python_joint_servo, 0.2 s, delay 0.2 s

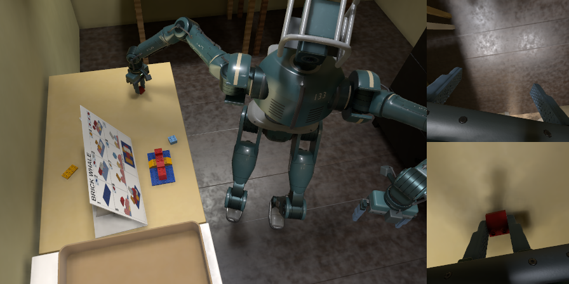R joints 85 140 -135 62 -60 51 -157, -196 -681 23, -1 0 -100, 92 -39 0, 31. L joints 120 46 -104 92 110 -97 44, 477 246 351, 0 0 -100, 0 100 0, 110. Torso joints 352. Base. Camera 979 -186 1292, -59 -6 -81, -16 99 4
right.servo_j([1.492, 2.440, -2.353, 1.088, -1.045, 0.892, -2.735])
right.gripper.move(0.031)
left.servo_j([2.089, 0.806, -1.822, 1.600, 1.927, -1.692, 0.770])
left.gripper.move(0.110)
torso.move(0.352)
base.move(0.000, 0.000, 0.000)

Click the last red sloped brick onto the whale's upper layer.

right.servo_j([1.168, 2.467, -2.213, 1.485, -1.026, 0.767, -2.373])
right.gripper.move(0.000)
left.servo_j([2.088, 0.806, -1.822, 1.600, 1.927, -1.690, 0.770])
